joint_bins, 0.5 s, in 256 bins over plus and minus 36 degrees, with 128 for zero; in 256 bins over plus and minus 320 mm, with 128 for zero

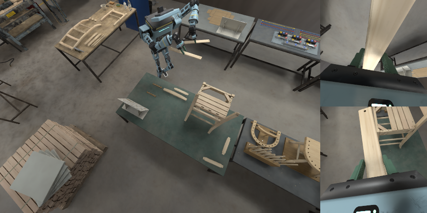R joints 104 14 -60 70 60 -84 -163, 644 -56 1310, 65 25 -72, 49 -86 15, 51. L joints -21 144 24 119 102 -63 116, 419 339 1135, 21 33 -92, -86 51 0, 51. Torso joints 513. Base. Camera 1523 -913 2402, -36 18 -91, 54 84 -5

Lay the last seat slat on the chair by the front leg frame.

128 128 128 128 128 128 128 96 128 128 128 128 128 128 128 96 128 191 139 124
